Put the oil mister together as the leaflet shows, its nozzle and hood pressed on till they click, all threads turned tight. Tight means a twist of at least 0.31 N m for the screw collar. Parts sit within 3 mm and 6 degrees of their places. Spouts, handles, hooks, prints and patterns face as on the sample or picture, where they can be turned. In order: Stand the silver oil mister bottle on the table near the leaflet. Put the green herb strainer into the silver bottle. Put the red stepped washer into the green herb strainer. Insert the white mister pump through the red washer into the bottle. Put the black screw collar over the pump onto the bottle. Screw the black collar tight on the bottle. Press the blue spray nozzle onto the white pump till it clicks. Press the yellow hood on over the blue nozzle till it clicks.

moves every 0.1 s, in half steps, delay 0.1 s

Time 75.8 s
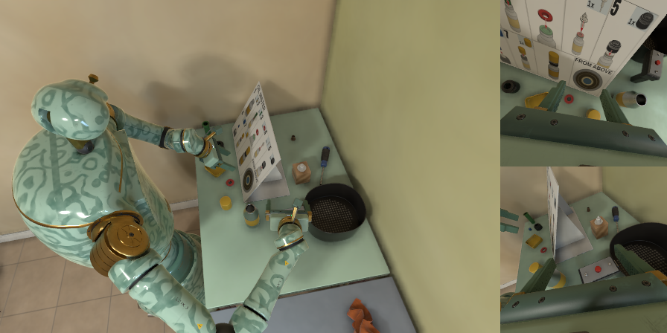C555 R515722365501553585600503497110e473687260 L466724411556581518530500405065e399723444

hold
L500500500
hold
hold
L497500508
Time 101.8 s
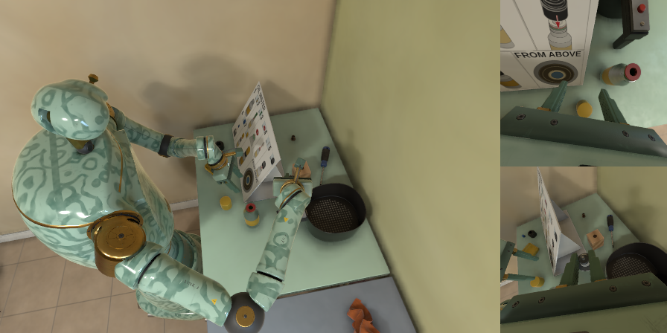C555 R518707379506564577600499492019e485678274 L473739395541591489487494401060e399725436

R451538457
R466528473
R480516487
hold
hold
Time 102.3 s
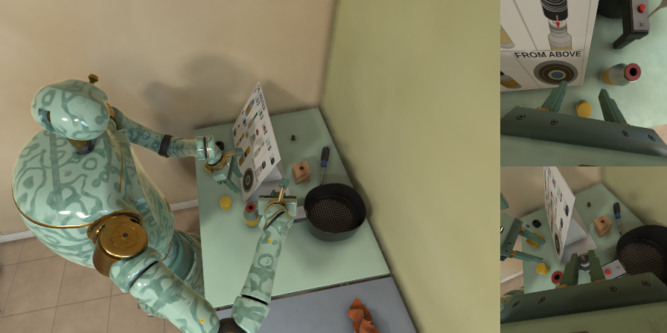C555 R508714370506564577600500493019e477679261 L473739395541591489487494401060e399725436

hold
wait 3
R489500500
R475500501
R460502501
R449502501
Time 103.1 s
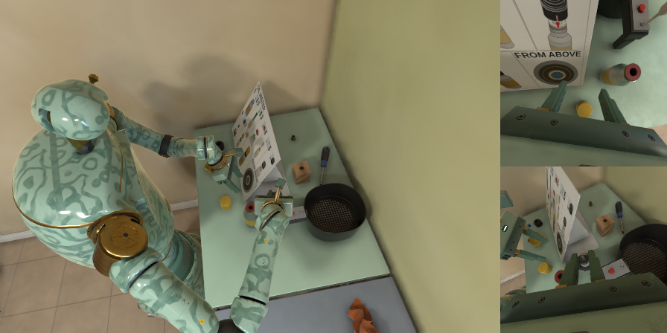C555 R504714370506564577600500493019e477679261 L473739395541591489487494401060e399725436

R443502503
R441502504
R441502504
R445502502
R456502502
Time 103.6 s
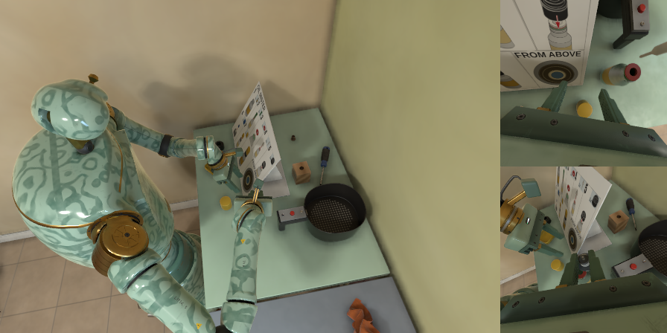C555 R490715371506564577600500493019e474680258 L473739395541591489487494401060e399725436

R470502501
R486504501
R494506500
R498508501
R500512500
